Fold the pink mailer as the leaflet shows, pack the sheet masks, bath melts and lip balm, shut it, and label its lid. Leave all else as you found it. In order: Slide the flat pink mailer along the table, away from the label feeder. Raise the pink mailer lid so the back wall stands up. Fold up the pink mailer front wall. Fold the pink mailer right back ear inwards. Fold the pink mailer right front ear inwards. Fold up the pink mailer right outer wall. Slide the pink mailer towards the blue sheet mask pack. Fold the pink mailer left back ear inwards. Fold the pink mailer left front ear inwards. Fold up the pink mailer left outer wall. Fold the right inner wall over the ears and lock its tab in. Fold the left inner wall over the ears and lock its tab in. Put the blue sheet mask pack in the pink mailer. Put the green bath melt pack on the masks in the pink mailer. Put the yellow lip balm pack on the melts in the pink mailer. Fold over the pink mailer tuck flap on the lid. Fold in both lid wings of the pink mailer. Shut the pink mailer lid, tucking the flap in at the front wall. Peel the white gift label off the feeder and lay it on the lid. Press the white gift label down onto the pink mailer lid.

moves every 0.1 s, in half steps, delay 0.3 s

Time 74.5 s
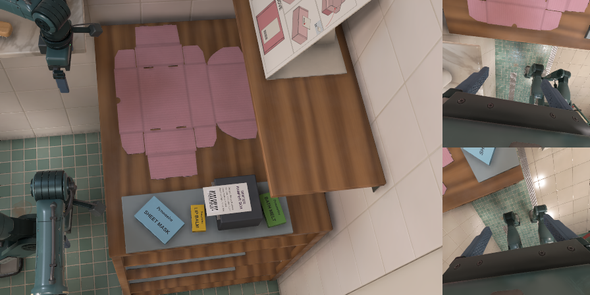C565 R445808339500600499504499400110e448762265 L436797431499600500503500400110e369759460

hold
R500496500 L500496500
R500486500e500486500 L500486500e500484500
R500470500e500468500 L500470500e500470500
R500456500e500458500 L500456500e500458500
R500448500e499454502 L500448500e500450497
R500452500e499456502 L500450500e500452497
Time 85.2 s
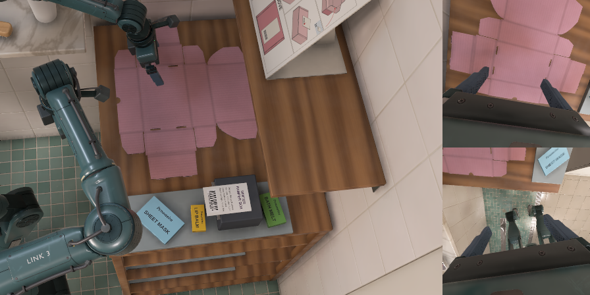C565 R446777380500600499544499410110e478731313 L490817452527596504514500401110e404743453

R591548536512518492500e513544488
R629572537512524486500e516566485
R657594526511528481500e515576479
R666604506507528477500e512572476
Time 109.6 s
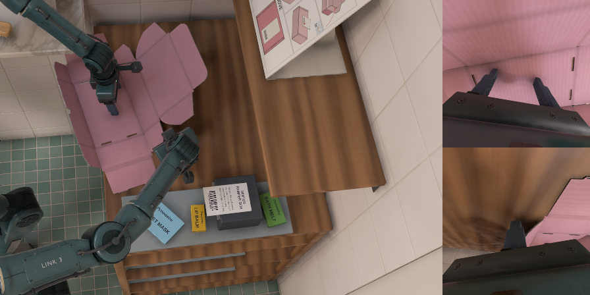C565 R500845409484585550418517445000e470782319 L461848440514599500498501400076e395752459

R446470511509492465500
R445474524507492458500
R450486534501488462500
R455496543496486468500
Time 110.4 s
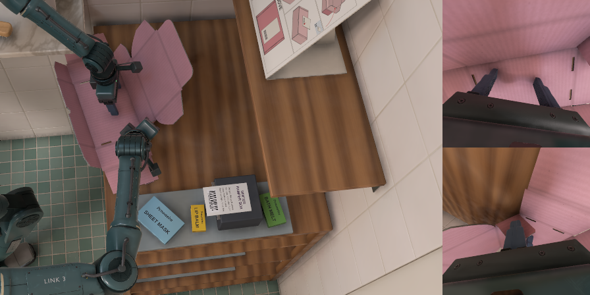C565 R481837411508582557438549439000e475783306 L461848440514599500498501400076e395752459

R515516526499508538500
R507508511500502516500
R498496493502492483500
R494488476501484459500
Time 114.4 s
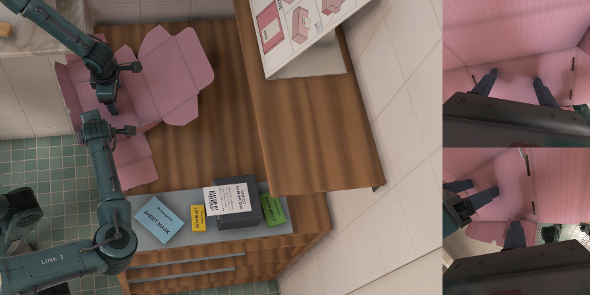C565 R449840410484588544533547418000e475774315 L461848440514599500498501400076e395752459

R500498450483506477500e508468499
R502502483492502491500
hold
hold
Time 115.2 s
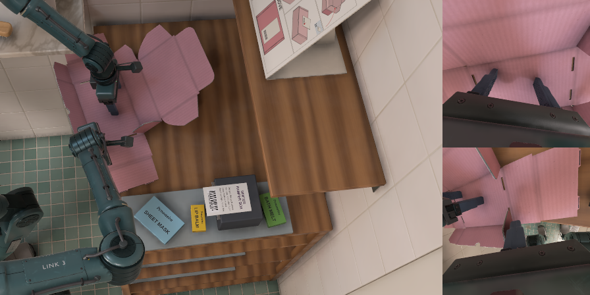C565 R456837396504593536538532413000e480766309 L461848440514599500498501400076e395752459

R588520465475506474500
R585522465474506475500 L497518500
R572526472479504479500 L497514500
R555530479485504484500e497496513 L497512500
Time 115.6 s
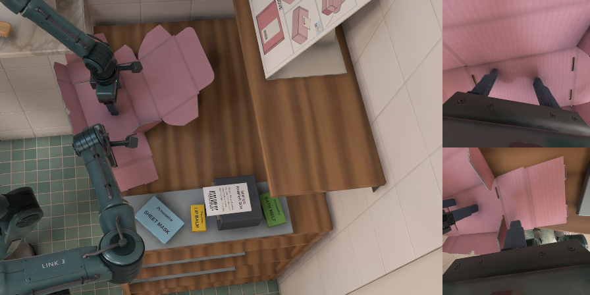C565 R463838393512595528538522410000e480764310 L461848440514599500498501400076e395752459

R529534488491502489500
R508534497 L497510500
R487526497500506500500
R477510493500512500500
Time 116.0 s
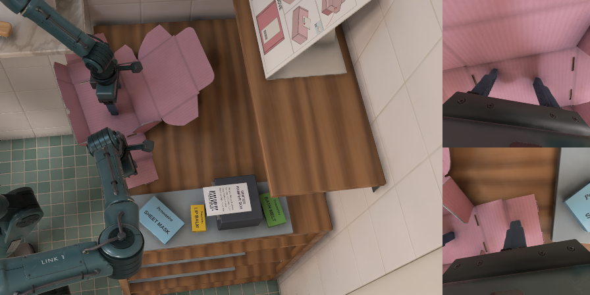C565 R478844387527595513537502407000e480763312 L461848440513599500498501400076e395752459

R462510492499514502500
R458510490500512503500
R458510493500512503500
R458510493499514504500
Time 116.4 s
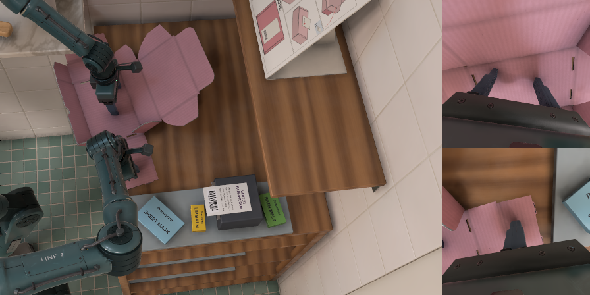C565 R478847386530595511533500405000e479765314 L461848440514599500497500400076e395752459

R456510493499514504500
R459506496499512504500e493504515
R457480500 L498514499
R462456504500502503500 L498516499
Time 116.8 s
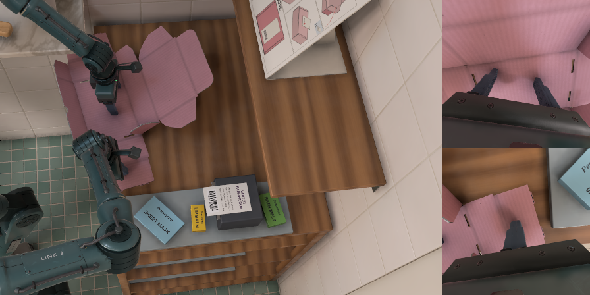C565 R471847384532595508523500403000e478767315 L461848440513599500497501400076e395752459

R479462506 L498520499
L498522499
hold
R502502501
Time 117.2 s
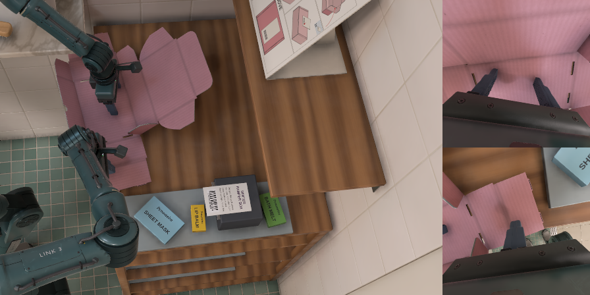C565 R462843384531595506518500402000e477765318 L461848440514599500497501400076e395752459

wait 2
R460494513505490497500
R421490524514482493500
R414500526515480486500e475506547
R435518521512486476500
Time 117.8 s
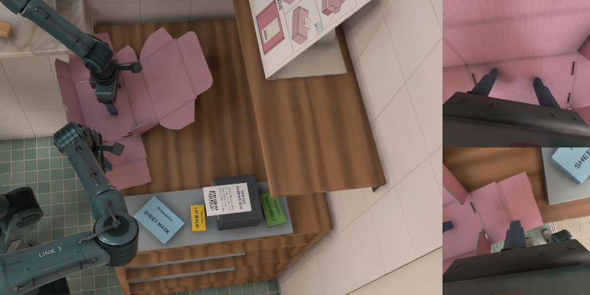C565 R461841384530595506518501402000e477764318 L461848440513599500497501400076e395752459

R471546512507494458500
R500570506503502447500e438560560
R522568505501504453500e444578531
R532558506500504466500e461574503
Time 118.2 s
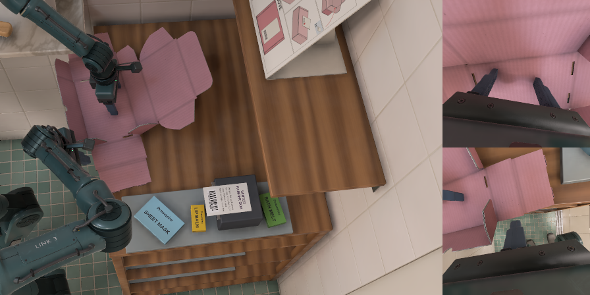C565 R446841389539590519530507405000e472766326 L461848440513599500497501400076e395752459

R539544507500502482500e481548492
R538528508501500496500
R527494505502498507500
R514462499503496515500
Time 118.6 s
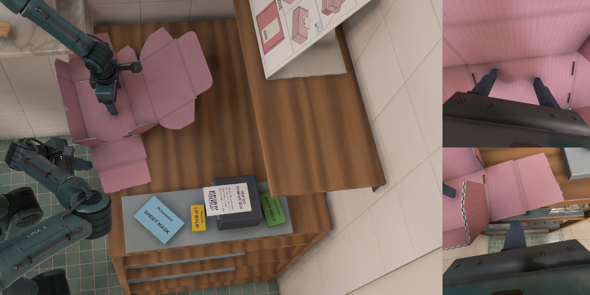C565 R448854390566572519529498404000e461780334 L461848440513599500497501400076e395752459

R504444501505496522500
R503442505505496525500e540458469 L498522499
R500444513505496522500e533460473
R497446519506496521500e524466481
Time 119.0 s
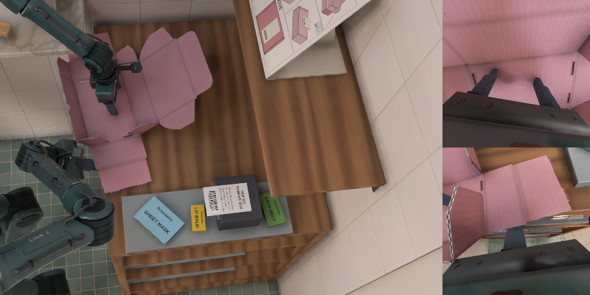C565 R453854391564574521531501405000e465780330 L461848440514599500497500400076e395752459

R494452529508496518500e516472490
R493458539510496516500
R491468548511494518500
R491478545513494516500
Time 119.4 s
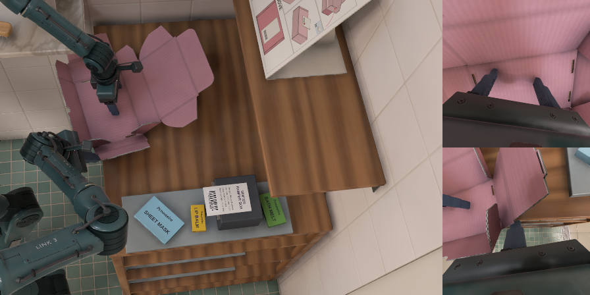C565 R453842392550583526533509406000e472772325 L462848440514599500498500400076e395752459

R494490529509496511500
R499502507503500500500
R510518477493504486500
R516538453485508477500
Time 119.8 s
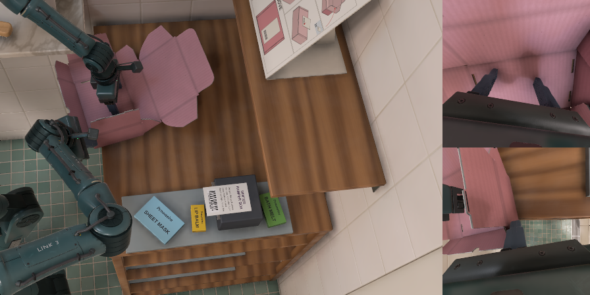C565 R451835400539586534534520408000e473770324 L462848440514599500498501400076e395753459

R515558452485508474500e484520515
R507566461488506477500e477526520
R475548465492504482500e473530522
R447522470495502490500e473528522
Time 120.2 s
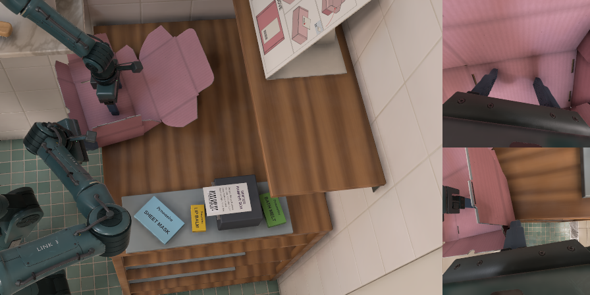C565 R451837398543584531534517407000e472771324 L462848440514599500498501400076e395753459

R455508482498502496500e481518516
R484504494
hold
hold
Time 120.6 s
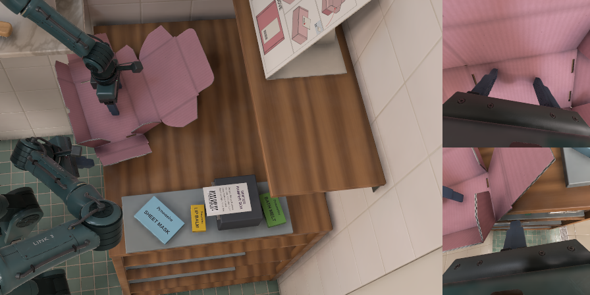C565 R447848389557579523532505405000e467777329 L462848440514599500498501400076e395752459

R512480489517492520526
R521458476535486536500
R527446468544486543500e577460352
R525446471543486545500e557464341
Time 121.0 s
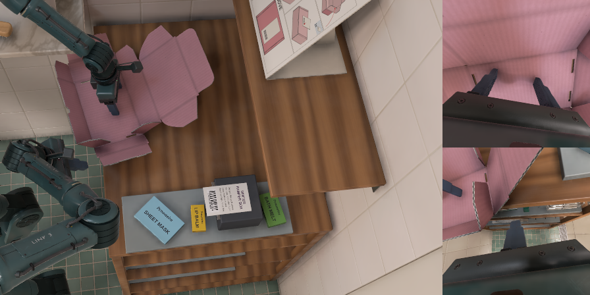C565 R445848388558578523531504405000e466778329 L462848440514599500498501400076e395752459

R525444471543484545500e537466331
R526446472543484542500e516468337
R537448479537488537500e501464364
R553454490528490529500e495456404
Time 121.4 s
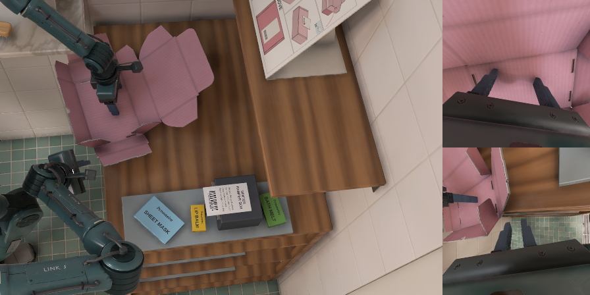C565 R449838382531581550533540415025e481771301 L462848440514599500498501400076e395752459

R574462506515494516500e501444456
R587472519506498505500e508434499
R568492532e510456525
R538514538
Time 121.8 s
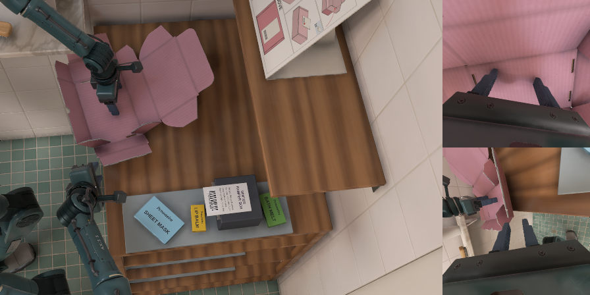C565 R455828377507570571526567431026e482763273 L462848440514599500498501400076e395752459

R516532540
R507536541500500500474
R501524527
hold
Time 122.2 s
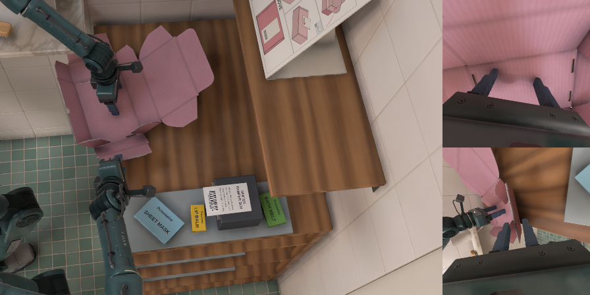C565 R470824383502567574525572435026e484754276 L462848440514599500498501400076e395752459

R502502501
hold
hold
L493522499499502502460
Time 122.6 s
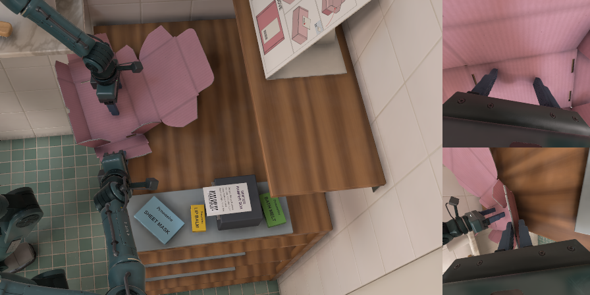C565 R471829388502567574525572435012e484758282 L462848440514599500498501400076e395752459

L493514499499502502460
L493502499497502503460
L496478499499502502460
R500500497 L498454499497498500460
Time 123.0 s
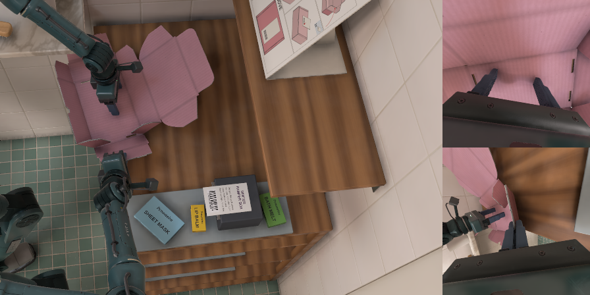C565 R471829388503567574525572435002e484758281 L462848440515599500498501400075e395752459

R497498473496506499500 L496456505493474505460
R495496448491510498500 L491480508488450511463
R494494434491510498500 L490492512485438514500e499498502
R492494433491510498500 L488496511484436513500e497498503
